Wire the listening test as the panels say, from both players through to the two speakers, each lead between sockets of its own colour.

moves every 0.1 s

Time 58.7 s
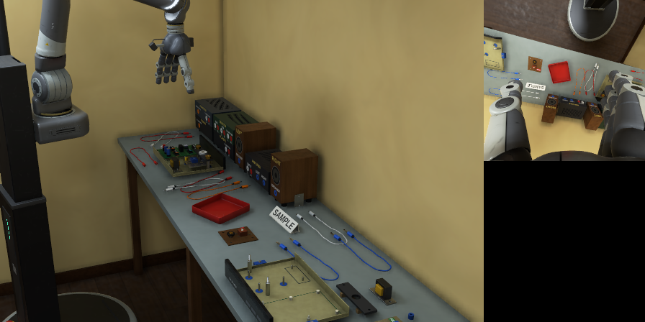C520 R445623787500600500446500584152t500408676i530590678m500590678r470590678e349535795

hold
Ri500503499r500503499
Ri500513494r500513494
Ri500520490r500520490
Ri500528483r500528483
Ri500522485r500522485
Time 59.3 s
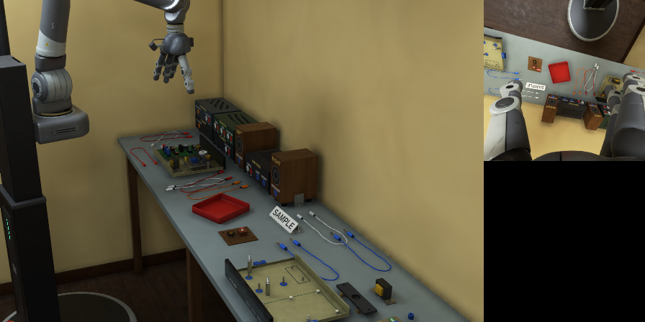C520 R445623787500600500446500584152t500407676i530615665m500590678r470615665e349535795

Ri500512491r500512491
Ri500506495r500506495
Ri500503497r500503497
Rt500501500m500499500
R499499502t500509500i500502498m500491500r500502498
R499497504500499500500t500512500m500488500
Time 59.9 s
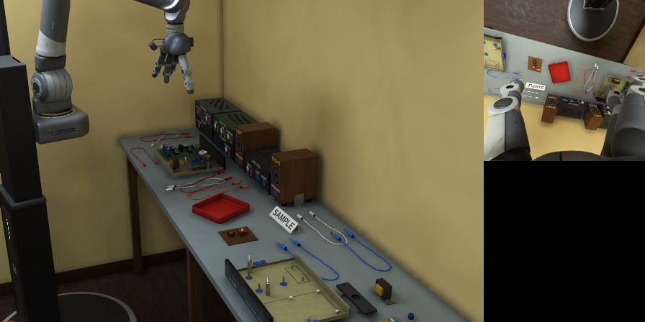C520 R445623787500600500445500584148t500412677i530621660m500584679r470621660e349535795

R497500511500496500500t500511499m500489499
R496506520501493500500t500509499m500490499
R495518530501490501500t500508500m500489500
R494530537501486501500t500507500m500488500
R494540541501483501500t500507500m500488500
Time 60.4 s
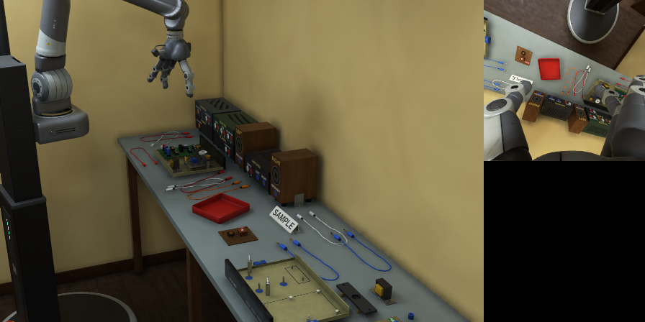C520 R443633802499600501430498572117t500426676i530622660m500566678r470622660e348535797

R494544541501483501500t500507500m500488500
R494546540501484501500t500507500m500488500
R494546539501484501500t500508500m500488500
R495543536502486501500t500509499m500488498
R495539532502489501500t500509500m500488493
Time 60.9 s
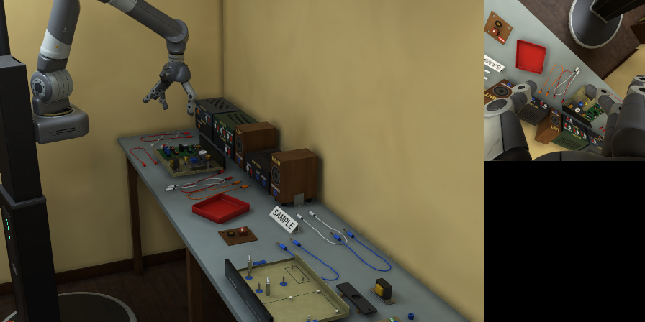C520 R439657823495600502413495548088t500436676i530622660m500548677r470622660e360538795

R496531525501493500500t500510500m500488488
R497522518t500510500m500487485e515506497
R497514512t500510500m500489489e509504497
R498507507t500509498m500490494
R500503503t500511491m500491498
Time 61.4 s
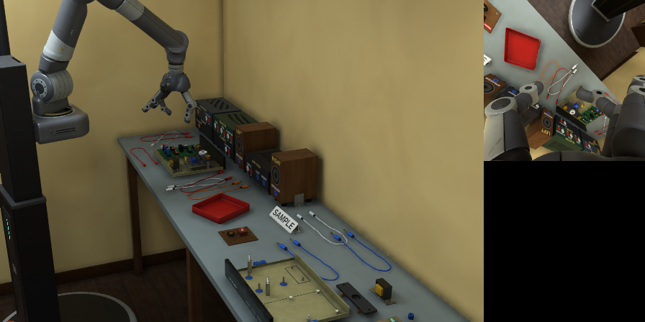C520 R438667831495600502411495545056t500450675i530622660m500529661r470622660e368541794

R500501501t500512487m500487499
Rt500512484m500493500
Rt500512489m500495500
Rt500509494m500497500
Rt500507498m500497500 B500500502
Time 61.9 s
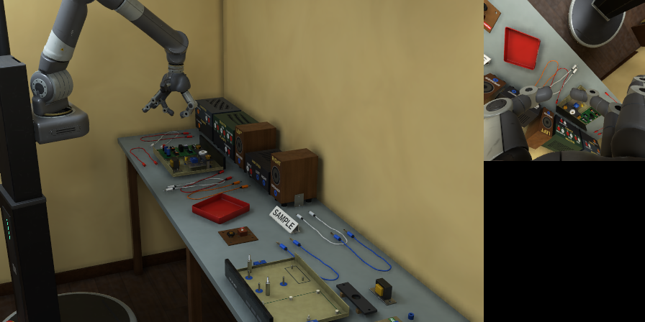C520 R438667831496600502411495545028t500468657i530622660m500519660r470622660e368541794

Rt500505500 B500500508
Rt500505501 B500500516
Rt500507501 B499500525
Rt500506500 B499500533
R499500501t500506500 B499500540
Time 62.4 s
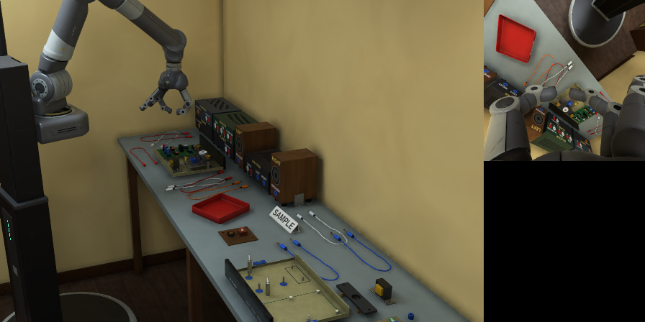C520 R434667842495600502407495537018t500476658i530622660m500518660r470622660e368541797

Rt500501500 B498500547
Rt500502499i500502498m500495498r500502498 B498500554
Rt500503500i500503497m500500499r500503497 B498500561
Rt500503498i500502498m500496498r500502498 B498500566
Rt500502500i500505496m500502501r500505496 B498500570
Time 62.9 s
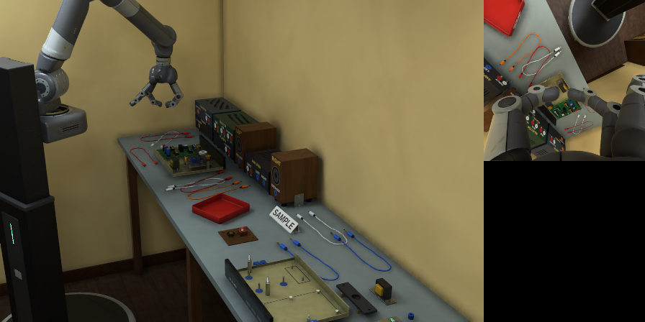C520 R420667866495600501401495515012t500480657i530621660m500515659r470621660e366541808

B498500574
Ri500503497r500503497 B498500577
B498500579
R499500501500499500500 B498500581
B497500582
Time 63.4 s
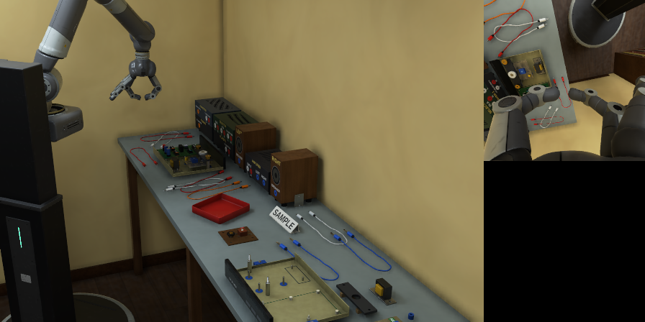C520 R394667894495600499401495484014t500480658i530625657m500517660r470625657e360541821

B497500581
R500499499 B498500580
B498500578
B498500575
B498500571
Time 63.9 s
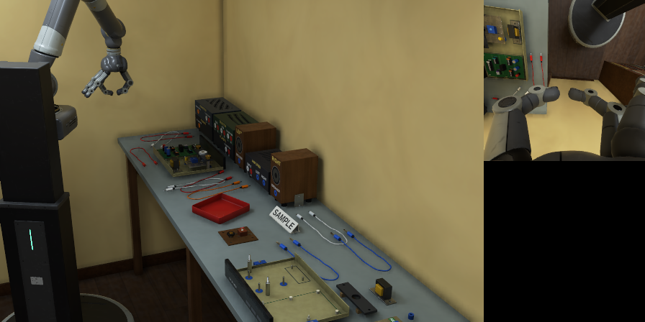C520 R361667911495600498411495456014t500480658i530625657m500517660r470625657e350541832

B498500566
R501500500 B498500561
B498500555
B498500548
B499500541
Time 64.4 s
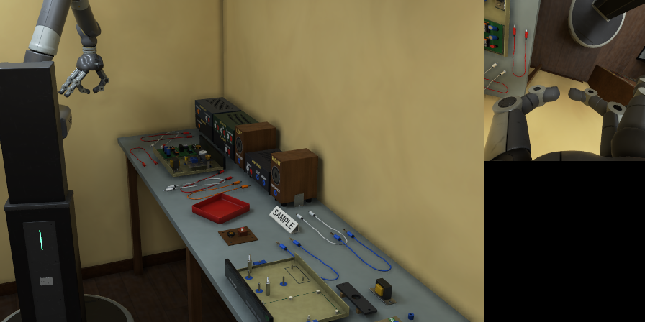C520 R335667917496600497422495438014t500480658i530625657m500517660r470625657e340541838

R501500500 B499500534
B499500526
R501500500500501500500 B499500518
R501500499 B500500509
B503500499
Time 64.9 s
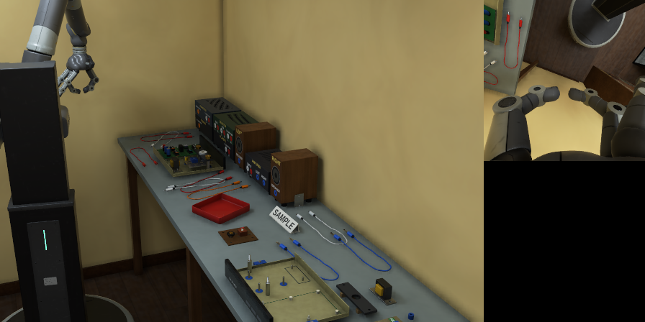C520 R326667918497600497426495433014t500480658i530625657m500517660r470625657e336541840

B511500487
B522499473
R501501502 B534499459
B544498449
B553497440
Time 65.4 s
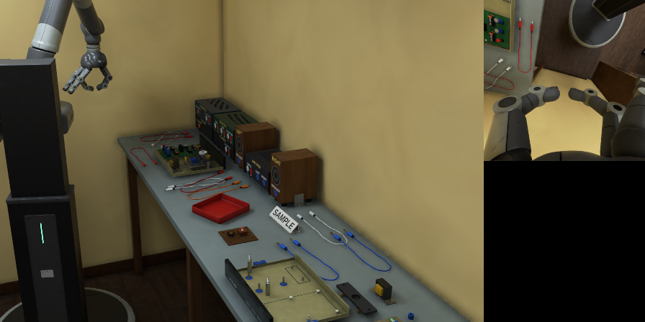C520 R341667932496600497418495444014t500480658i530625657m500517660r470625657e339541851

R501500501 B559496432
B562496429
B564496428
B564496428
R501500500 B561496430
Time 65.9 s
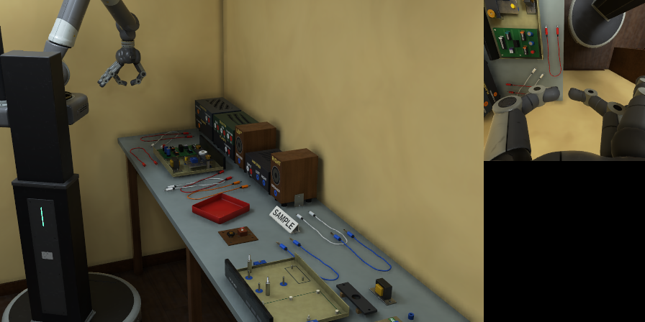C520 R376667954495600498405495468014t500480658i530625657m500517660r470625657e351541876

B556496436
B549497445
B540498456
R498499499 B529498467
B518499479
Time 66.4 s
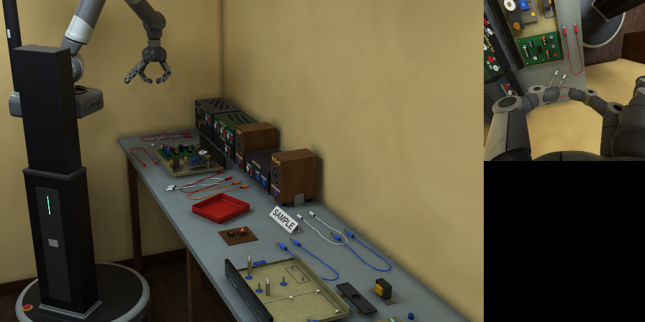C520 R401667963495600499401495486014t500480658i530625657m500517660r470625657e364541892

hold
R498499499
hold
hold
R501501501
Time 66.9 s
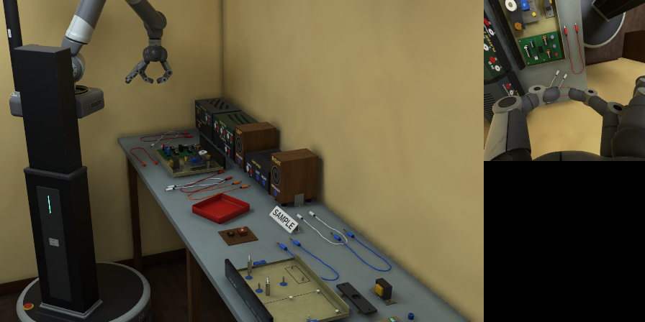C520 R401667963495600499401495486014t500480658i530625657m500517660r470625657e365541893

hold
hold
R499500501
R498503502500499500500
R495513503500498500500
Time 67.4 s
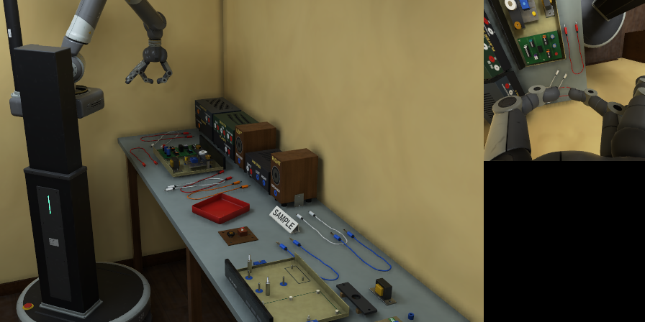C520 R401668964495600499401495485014t500480658i530625657m500517660r470625657e365542893

R492526504500497499500
R489542506500496499500
R487553507500495499500
R486559507501494499500
R485561508501493499500
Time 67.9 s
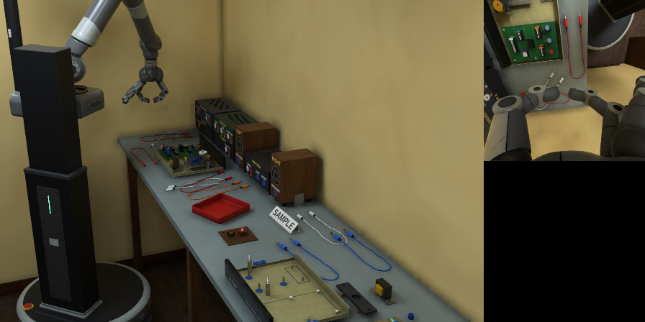C520 R394695967496600499403496476014t500480658i530625657m500517660r470625657e377550903

R484562507501493499500
R485562508501494498500
R486561508501495498500
R486560507501495498500
R488555507501495499500
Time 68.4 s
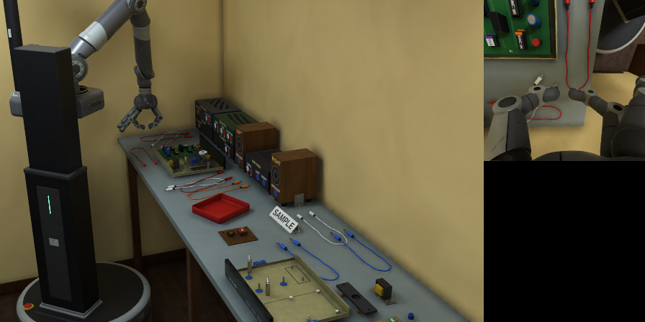C520 R386728971498600499406498465014t500480658i530625657m500517660r470625657e386568926

R490548506501496499500
R493536504
R494525503
R497515503
R499508502
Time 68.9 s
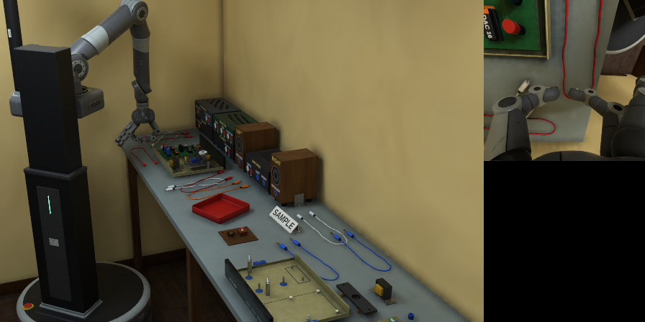C520 R383744974499600500407499463014t500480658i530625657m500517660r470625657e385581941

R500503500
hold
hold
hold
R500503499
R500506497500501500500
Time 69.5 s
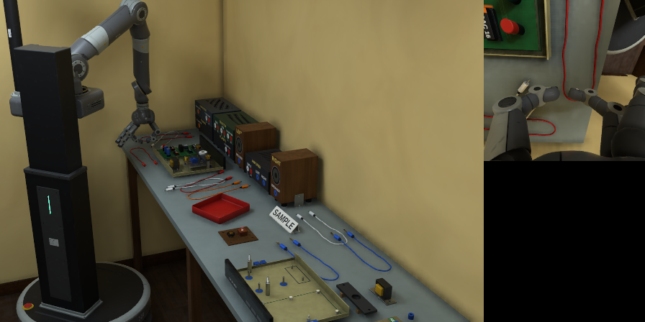C520 R383745973499600500407499463014t500480658i530625657m500517660r470625657e385582942

R500511497500503500500
R500516497500503500500
R500519497500502500500
R500519498500502500500t500505500m500496500
R500514499m500495500
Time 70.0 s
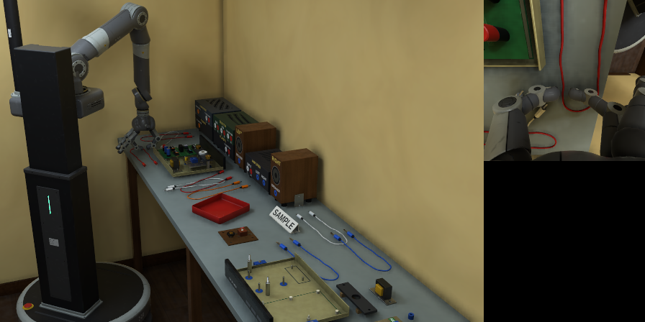C520 R383754972499600500405499467013t500481658i530625657m500517660r470625657e384589947

R500508499t500505500m500495500
R500503500t500504500m500495500
Rt500503500m500495500
Rt500503500m500495500
Rt500503500
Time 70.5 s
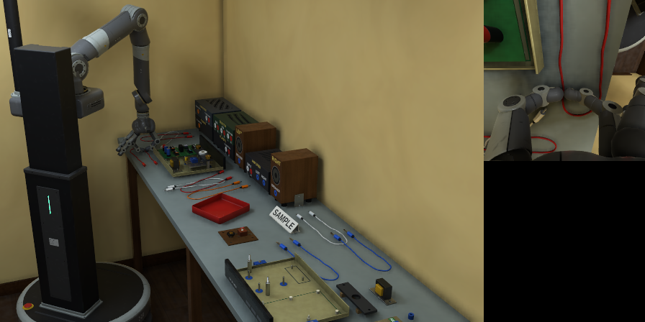C520 R383755972499600500405499468000t500486657i530625657m500509660r470625657e383590948

Rt500504500
R500500500
R500499500t500504500m500495500
R499498500t500505500
R499497500t500500499m500499499
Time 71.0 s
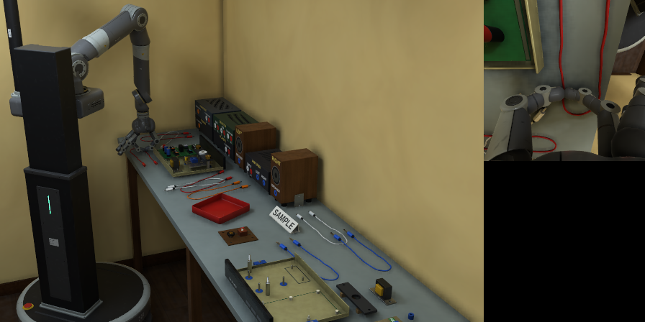C520 R383755972499600500405499468000t500489659i530625657m500508662r470625657e383590948

R500496500t500504497i500498502m500494496r500498502
R500496500t500507495i500493506m500489493r500493506
R500497500t500509495i500493506m500486492r500493506
Ri500492506r500492506
Ri500492506r500492506
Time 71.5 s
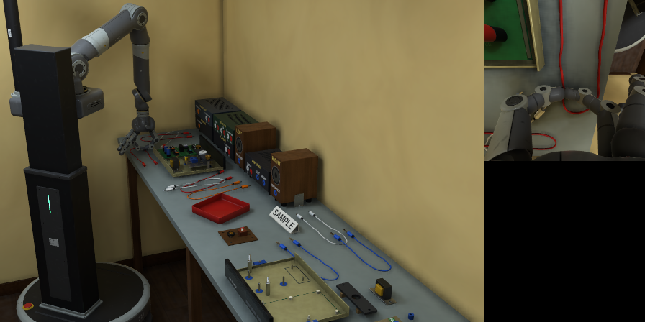C520 R383753972499600500405499468000t500489659i530616664m500508661r470616664e384588947

Ri500492506r500492506
Ri500492505r500492505
R500499500i500492505r500492505
R498498504i500492505r500492505
R495497509500498500500i500492505r500492505
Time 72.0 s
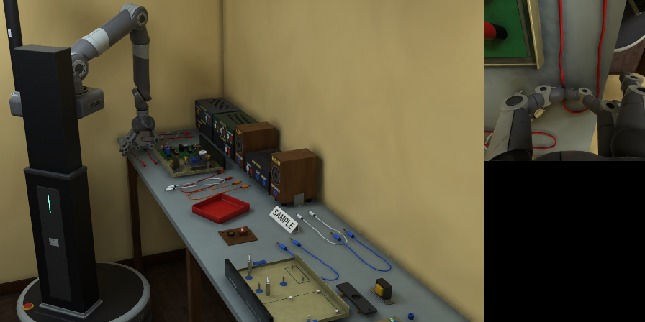C520 R382753973499600500405499467000t500489659i530605672m500508661r470605672e384588947

R491495518501489501500i500492504r500492504
R488493526503479502500
R487494528503477502500i500496502r500496502
R487496528502480502500i500496502r500496501
R490498522501488501500i500497501r500497501
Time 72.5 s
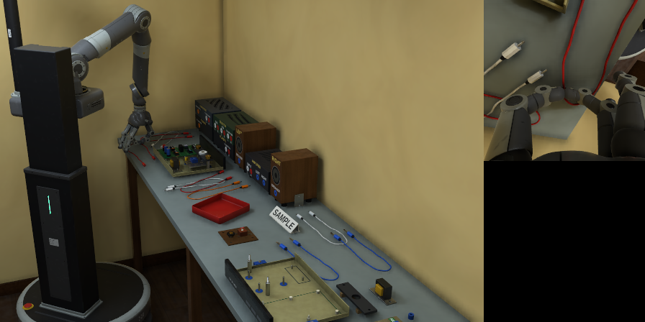C520 R376750987496600502422498437000t500489659i530596676m500508661r470595676e387590945

R494499513
R497499506
R499500502501500500500
hold
R500500500
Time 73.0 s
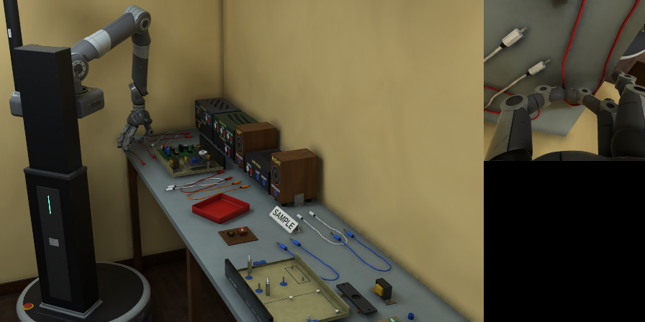C520 R374750989496600503423499436000t500489659i530595676m500508661r470595676e387591946

hold
hold
hold
hold
hold
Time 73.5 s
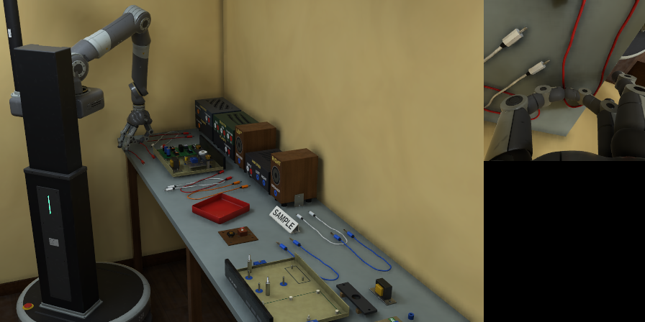C520 R374750989496600503423499436000t500489659i530595676m500508661r470595676e387591946

hold
hold
hold
hold
hold
R499500503500501501500
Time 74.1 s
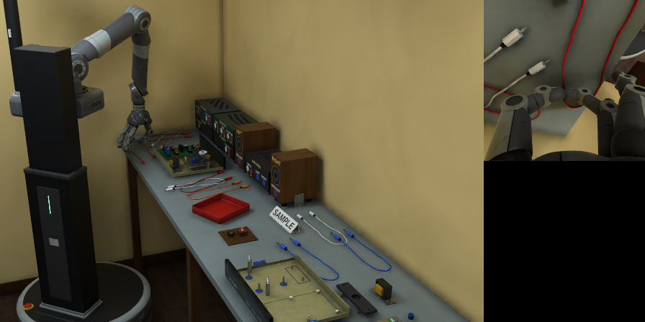C520 R374750989496600503423499436000t500489659i530595676m500508661r470595676e387591946

R497500507501503501500
R494500513502505501500
R491501519502507502500
R489502524503508503500
R489502527504508503500
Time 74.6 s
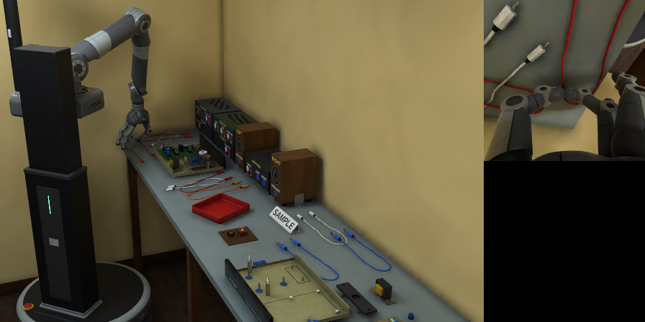C520 R371751997493599507417498445000t500489659i530595676m500508661r470595676e387594948

R488502528504508502500
R488503528504507502500
R490504525504506502500
R492504521504505502500
R494505514503503501500
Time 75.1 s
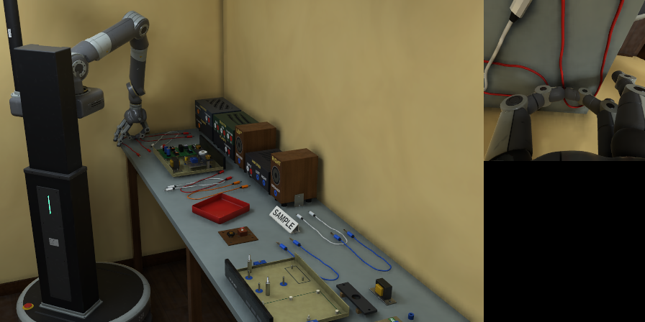C520 R365752999490598515410498455000t500489659i530595676m500508661r470595676e384599953

R497505508
R499502503501501500500
hold
hold
hold
